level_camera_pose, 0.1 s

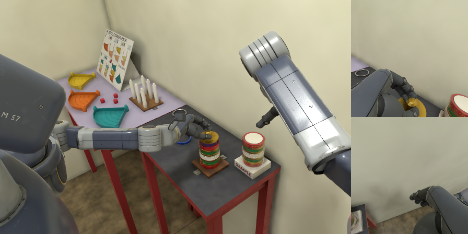R 213 398 506, -15 93 34, 96 21 -16, 96, tips 15 -12 123, 21 106 124, 4 106 125, -13 107 122, -28 104 102. L 44 566 733, 77 64 9, -6 21 -98, 14, tips 16 -33 123, 24 -61 125, 7 -62 125, -10 -43 56, -22 -41 51. Base. Camera 718, -7 55 83, 99 12 0
R553600376485593534596521484096t500500500i500500500m500500500r500500500l500500500 L511642433577564509494521402014t500500500i500500500m500500500r500500500l500500500 B500500500

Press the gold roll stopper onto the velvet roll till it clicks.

R553600377485593534596521484096 L511646433576565508494520402000t498481494i499510497m499511496l501501500
